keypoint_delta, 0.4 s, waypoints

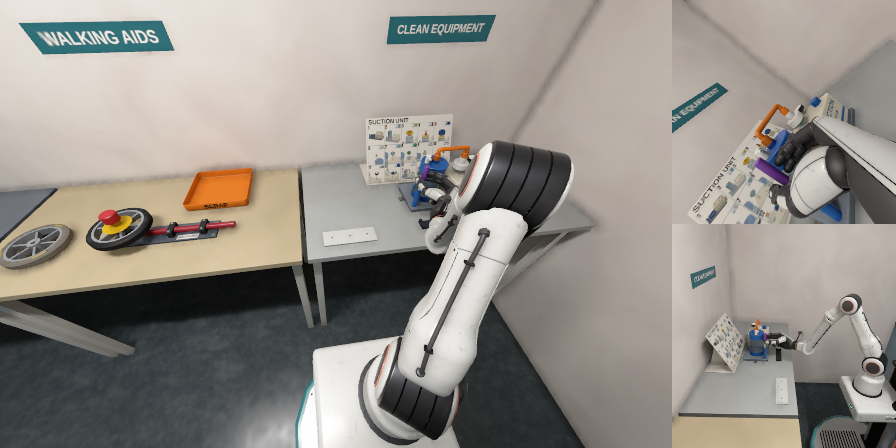R 346 525 719, -40 2 92, 92 2 40, 30, tips 21 41 177, 34 92 178, 10 92 178, -14 57 94, -30 56 83. Base. Camera 691, 0 74 68, 100 0 0

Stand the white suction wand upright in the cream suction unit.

R505500488495499499504499502t500500500i500499500m500499500r500500499l500500501 B500500500
